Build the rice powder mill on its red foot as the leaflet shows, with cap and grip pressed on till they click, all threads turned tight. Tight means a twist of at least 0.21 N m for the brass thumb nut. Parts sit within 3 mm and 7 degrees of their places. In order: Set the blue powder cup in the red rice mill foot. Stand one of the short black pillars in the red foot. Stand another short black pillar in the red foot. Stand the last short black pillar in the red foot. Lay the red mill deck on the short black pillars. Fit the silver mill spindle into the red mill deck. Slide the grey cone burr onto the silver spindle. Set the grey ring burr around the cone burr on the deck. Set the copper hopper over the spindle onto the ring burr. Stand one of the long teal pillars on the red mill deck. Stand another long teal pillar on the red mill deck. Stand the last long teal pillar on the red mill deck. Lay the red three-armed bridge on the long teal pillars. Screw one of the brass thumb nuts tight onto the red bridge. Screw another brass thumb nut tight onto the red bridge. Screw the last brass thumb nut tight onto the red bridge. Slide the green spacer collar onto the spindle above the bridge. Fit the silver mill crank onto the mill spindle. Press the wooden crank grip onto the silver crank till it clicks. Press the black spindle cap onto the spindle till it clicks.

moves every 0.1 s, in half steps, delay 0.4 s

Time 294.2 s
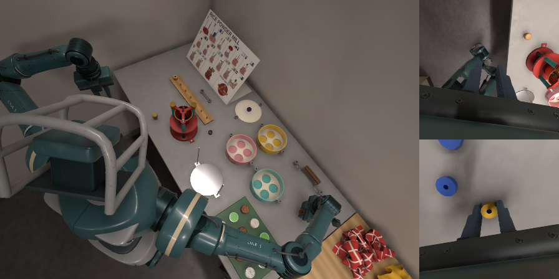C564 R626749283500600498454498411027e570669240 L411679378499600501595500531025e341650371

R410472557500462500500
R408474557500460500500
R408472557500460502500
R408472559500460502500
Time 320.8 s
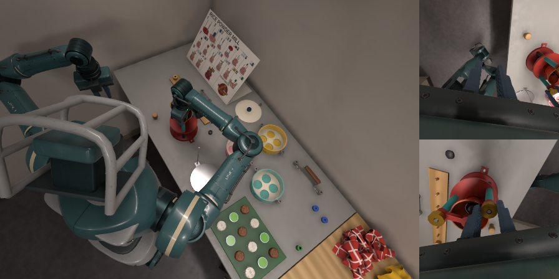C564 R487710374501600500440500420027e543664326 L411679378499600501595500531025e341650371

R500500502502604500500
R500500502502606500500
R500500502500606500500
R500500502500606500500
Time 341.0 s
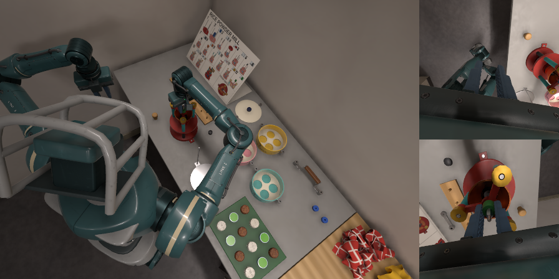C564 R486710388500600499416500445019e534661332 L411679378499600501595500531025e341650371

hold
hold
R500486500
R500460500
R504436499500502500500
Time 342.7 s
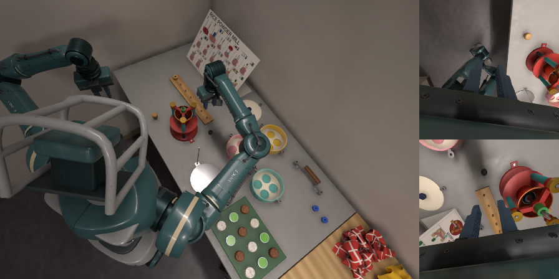C564 R521703390500600499411499454030e548659321 L411679378500600501595500531025e341650371

R606540507500508498500
R602542506500508498500
R592546505502508500500
R570546505502506500500
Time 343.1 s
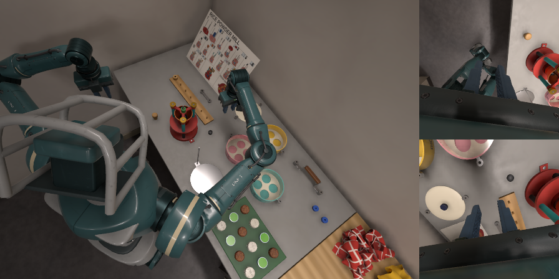C564 R543712391499600499409499459030e553663317 L411679378500600501595500531025e341650371

R539546504
R513536504500502498500
R502518502
hold
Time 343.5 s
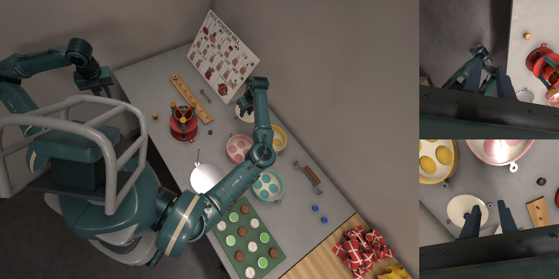C564 R563722391499600499407499464030e552667318 L411679378499600501595500531025e341650371

hold
hold
hold
hold
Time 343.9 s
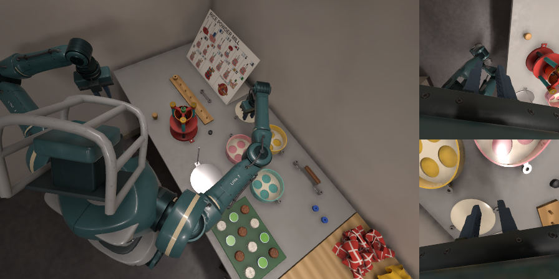C564 R564727391500600498406499465030e551669319 L411679378499600501595500531025e341650371

Re500480502
Re500470502
Re502470502
R500502498e498472502 Le500502500
Re496470501
Re493470505
R502498500e491470506
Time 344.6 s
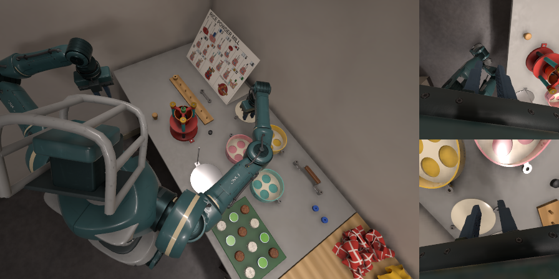C564 R564727391500600499406499465030e551664319 L411679378499600501595500531025e341650371

Re490472504
R502500500e489476506
Re487478508
hold
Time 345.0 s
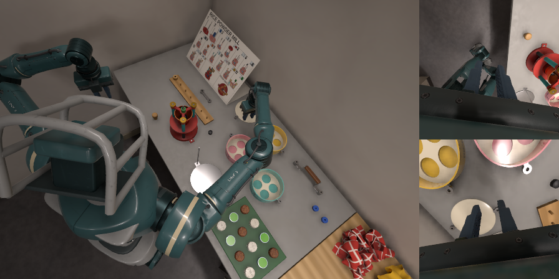C564 R564727391500600499406499465030e550658320 L411679378499600501595500531025e341650371

hold
hold
B500502502
B501508509
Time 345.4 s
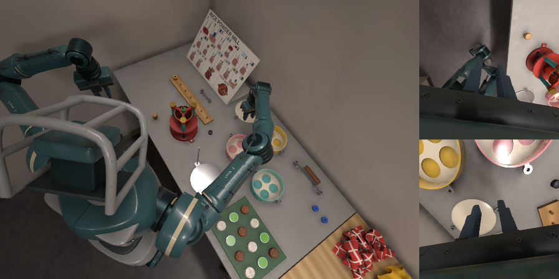C564 R564727391500600499406499465030e548653321 L411679378499600501595500531025e341650371

B503516519
B504524527
B505528531
B504528531
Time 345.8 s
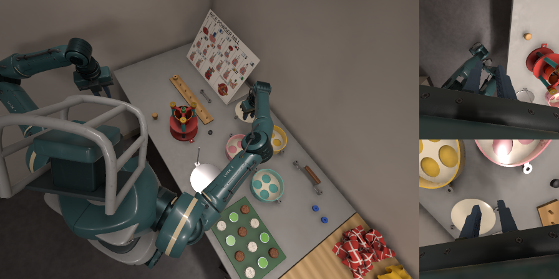C564 R562727393499600499407499464030e546653323 L410679378499600501595500532025e340650371

B504523526
B502515517
B502506509
B508506513
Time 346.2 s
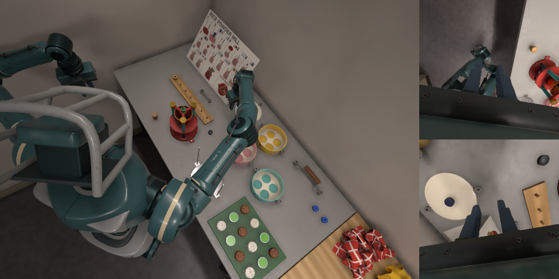C564 R542727410500600498410499456030e533653339 L392679382499600501592500540025e323650368

B518513526
B526520539
B527522542
B520517532
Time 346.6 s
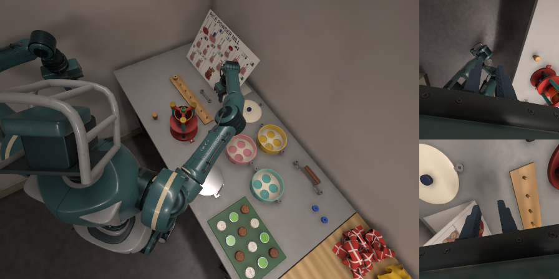C564 R534727418500600499412499452030e527653346 L384678382499600501590500544025e316650367

hold
R505498495
hold
hold
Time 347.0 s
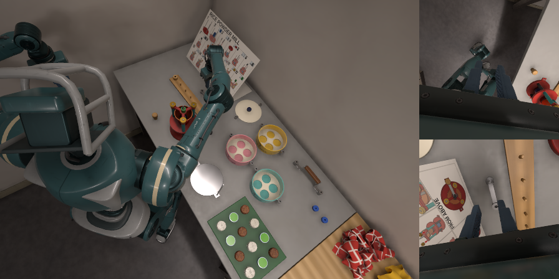C564 R513727442500600498418499442030e515653369 L369679391499600501585500553025e303650367

hold
hold
hold
R500502500 L500502500
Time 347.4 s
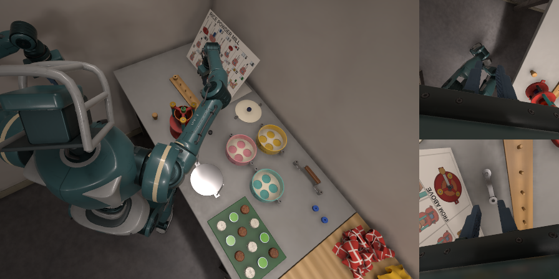C564 R514727441500600498418499443030e515653369 L369679390499600501584500554025e303650366

R500510500e500510500 L500512500e500510500
R500526500e500526500 L500526500e500526500
R500542500e500540500 L500540500e500540500
R500552500e500548502 L500552500e498546498
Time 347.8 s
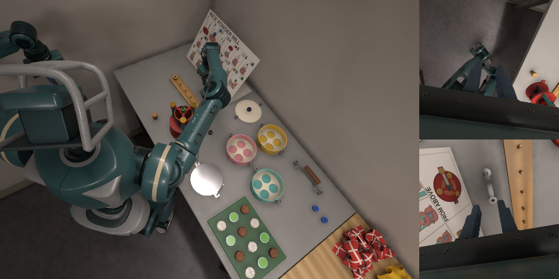C564 R514727442500600499418499442030e515653369 L369679390499600501584500554025e303650366

R500550500e500546500 L500550500e498544498
R500540500e500540500 L500540500e500540500
R500538500e500540500 L500538500e500540500
R500540500e500540500 L500538500e500540500
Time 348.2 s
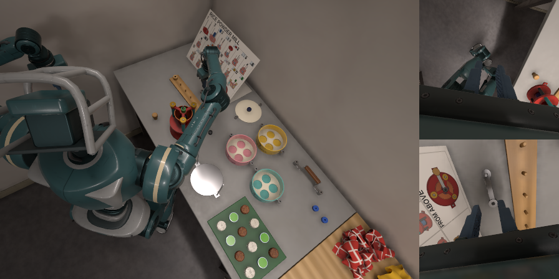C564 R514735442500600498418499442030e515661370 L369687390499600501584500553025e303657366

R500536500e500538500 L500536502e500538500
R500522500e500528498 L500522500e502532502
R500508500 L500508500
hold
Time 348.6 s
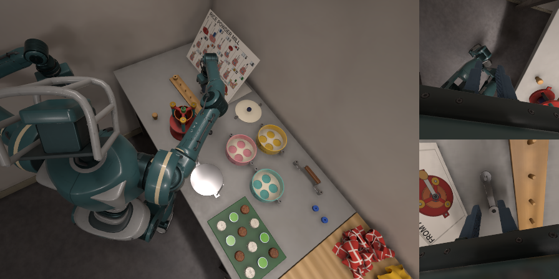C564 R514744442500600499418499442030e515670370 L369696390499600501584500554025e303666366

hold
hold
hold
R492516503
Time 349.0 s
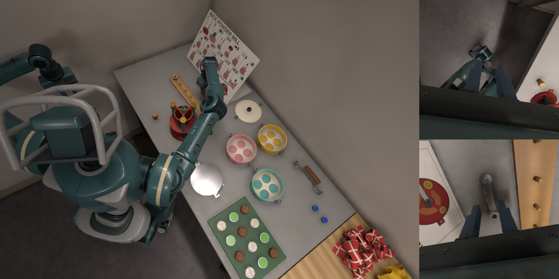C564 R514747442500600499418499442030e515673369 L369699390499600501584500554025e303670367

R487532506498498500500e487530510
R491538506e489536510
R496534503
R498520500
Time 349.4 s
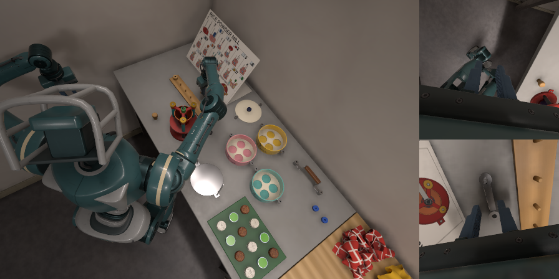C564 R513748442500600499418499442030e515674370 L369699390499600501584500554025e303670366

hold
hold
R502500500500500500470
hold
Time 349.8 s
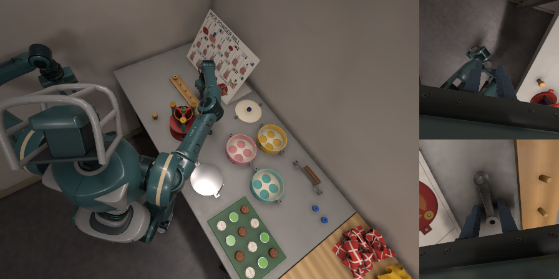C564 R512755442500600497419498442030e513680371 L369699390499600501584500554025e303670366

hold
hold
hold
hold
hold
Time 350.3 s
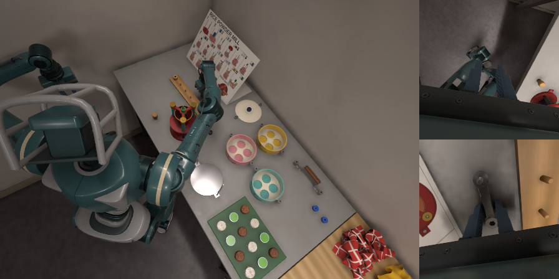C564 R512755442500600498419498442014e513680371 L369699390499600501584500554025e303670366

hold
R500474500
R500444500
R498412498
R496396490
R493390479
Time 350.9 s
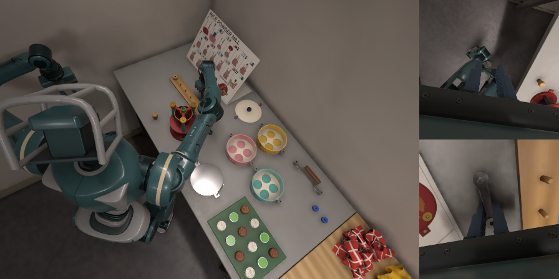C564 R512754442500600497419498442013e513679371 L369699390499600501584500554025e303670366

R488394465
R482402450
R476412437500502500500
R471426424
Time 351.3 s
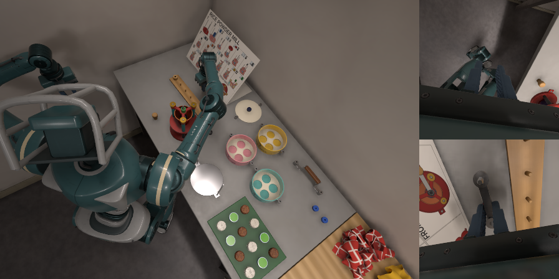C564 R511735441500600498419499442013e517667367 L369699390499600501584500554025e303670366

R468436414498502500500e538442433
R467446406498502502500e536448431
R464454402498502502500
R464458401498502500500
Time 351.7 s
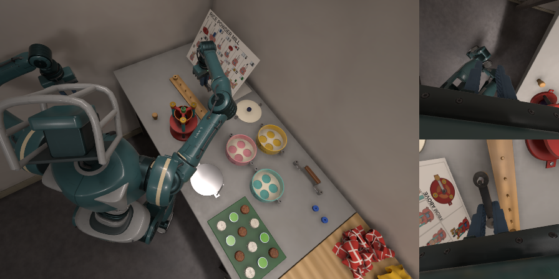C564 R507715430500600499418500442013e525653356 L369699390499600501584500554025e303670366

R464458402498504500500
R464458402
R464460402e517476441
R468470414498502500500
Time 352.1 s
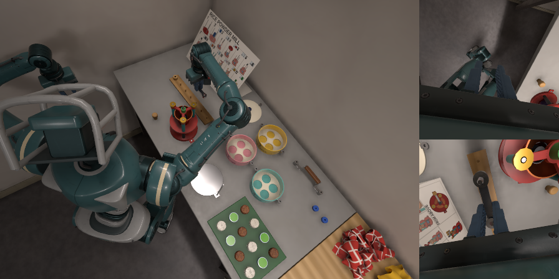C564 R500703411500600500418500443013e532643341 L369699390499600501584500554025e303670366

R472484429
R483508456
R493526479
R497522494
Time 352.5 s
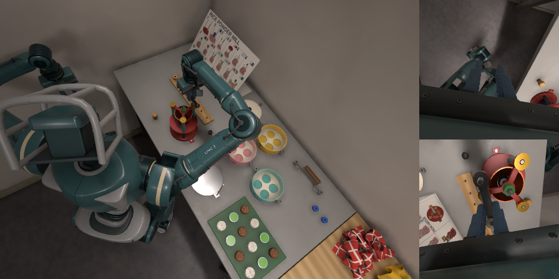C564 R492694390500600500417500444013e537639329 L369699390499600501584500554025e303670366

hold
hold
R500500500
hold
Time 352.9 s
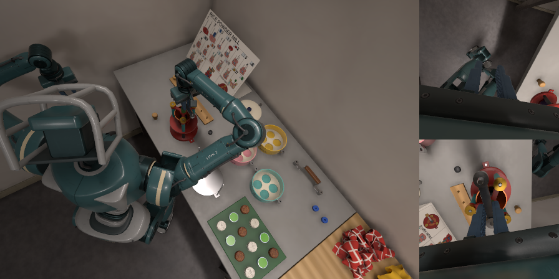C564 R489696382500600499417500445013e538640326 L369699390499600501584500554025e303670366

R500502502500498500500
R500506502502496500500
R502510502
R502514500
R500516502
